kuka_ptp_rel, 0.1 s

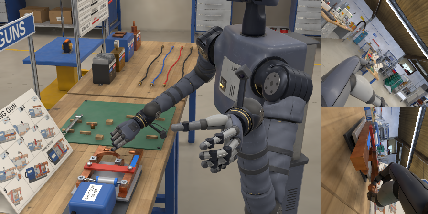R joints -28 50 -7 115 29 -6 -35, 443 -307 43, 72 -17 -67, 48 83 30, 9, tips 16 29 125, 16 61 126, 7 46 63, -10 43 56, -22 41 51. L joints 20 21 31 141 -6 -74 94, 462 489 501, 100 7 4, 8 -99 -11, 96, tips 15 12 123, 21 -106 124, 4 -106 125, -13 -107 122, -28 -104 102. Torso joints 774. Base. Camera 737 1124 872, -30 -86 -41, -95 33 -1

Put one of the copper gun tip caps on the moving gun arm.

R: GRIP(12.6)
R: SET_thumb({thumb_x -0.2, thumb_y -1.2, thumb_z 0.1})
R: SET_index({index_x -0.5, index_y 1.9, index_z 0.2})
